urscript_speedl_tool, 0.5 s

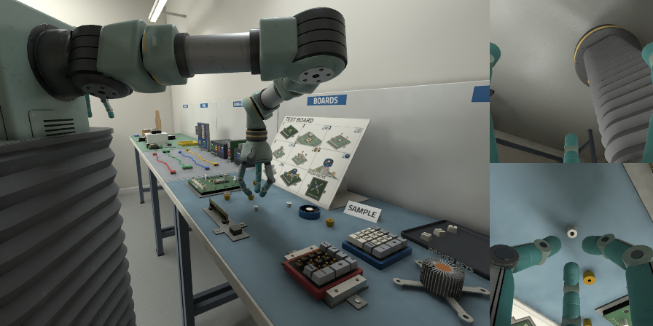R 32 236 669, 0 100 0, -76 0 65, 26, tips 0 -21 147, 18 11 146, -18 10 146. L -554 17 861, 0 100 0, 100 0 -1, 142, tips 0 82 147, 71 -41 147, -71 -41 147. Base. Camera 300, 0 22 97, 100 1 0

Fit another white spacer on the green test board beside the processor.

speedl(in_tool([0.003, -0.002, 0.074, 0.00, 0.00, 0.00]), a=5) # right
rq_move(208) # right
set_thumb([0.000, 0.000, 0.000]) # right
set_index([0.000, 0.000, 0.000]) # right
set_middle([0.000, 0.000, 0.000]) # right
speedl(in_tool([0.000, 0.000, 0.000, 0.00, 0.00, 0.00]), a=5) # left
rq_move(0) # left
set_thumb([0.000, 0.000, 0.000]) # left
set_index([0.000, 0.000, 0.000]) # left
set_middle([0.000, 0.000, 0.000]) # left
set_base([0.000, 0.000, 0.000])
